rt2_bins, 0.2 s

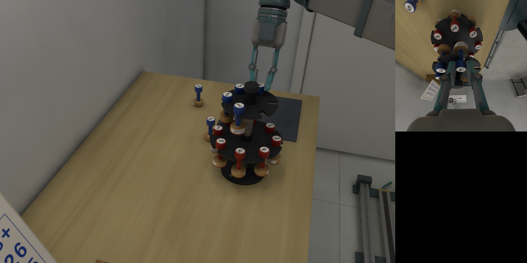R 601 -259 218, 1 43 -90, -100 3 0, 21. Base. Camera 526 562 664, 21 -79 -58, -96 -27 1

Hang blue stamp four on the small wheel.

0 140 128 126 128 128 128 224 128 128 128
